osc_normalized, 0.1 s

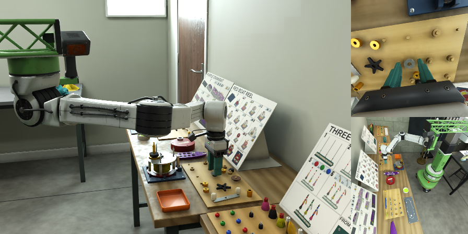R 910 -47 35, 0 0 -100, 8 100 0, 43. Base. Camera 372 -1070 564, 34 90 -27, 94 -35 -1

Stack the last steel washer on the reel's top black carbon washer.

[0.001, 0.000, -0.007, 0.000, 0.000, 0.000, 0.08, 0.000, 0.000, 0.000]
